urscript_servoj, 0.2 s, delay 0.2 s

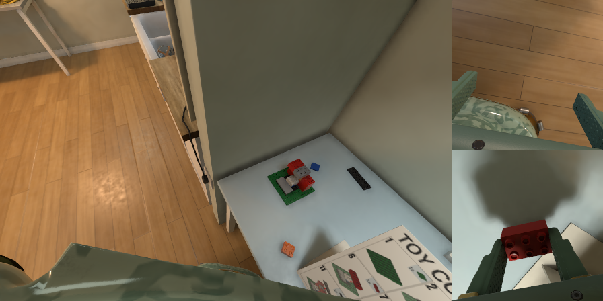R joints 84 128 -133 97 -92 46 46, 15 -608 798, 0 9 -100, -99 15 1, 47. L joints -37 2 -1 74 -10 -52 -21, -59 315 513, -20 30 -93, 84 55 0, 110. Torso joints 336. Base. Camera 138 12 1363, 58 10 -81, 16 -99 0
servoj([1.4685, 2.2290, -2.3163, 1.6970, -1.6066, 0.8043, 0.8051]) # right
rq_move(147) # right
servoj([-0.6513, 0.0392, -0.0227, 1.2858, -0.1759, -0.9088, -0.3731]) # left
rq_move(0) # left
set_torso([0.336])
set_base([0.000, 0.000, 0.0000])

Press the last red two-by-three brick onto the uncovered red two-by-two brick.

servoj([1.3049, 2.0889, -2.1119, 1.9840, -1.8719, 0.8618, 0.9298]) # right
rq_move(165) # right
servoj([-0.6535, 0.0390, -0.0224, 1.2908, -0.1738, -0.9114, -0.3743]) # left
set_base([0.000, 0.000, -0.0002])
